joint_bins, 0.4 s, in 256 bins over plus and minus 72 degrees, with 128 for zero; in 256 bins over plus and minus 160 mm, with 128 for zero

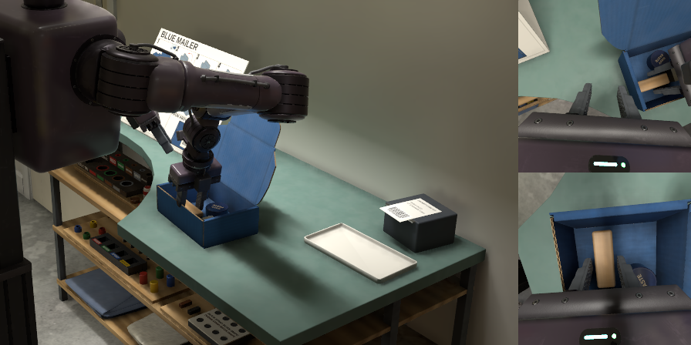R joints 79 20 -107 98 -56 -12 84, 410 31 29, 4 25 -97, 99 -17 0, 39. L joints 86 68 -104 128 -47 -23 107, 449 168 132, 42 -27 -87, -54 -84 0, 40. Torso joints 780. Base. Camera -722 -1370 901, 64 66 -40, 73 -69 3

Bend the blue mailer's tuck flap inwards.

132 130 132 133 122 130 132 91 128 128 128 128 128 128 128 94 128 128 128 128
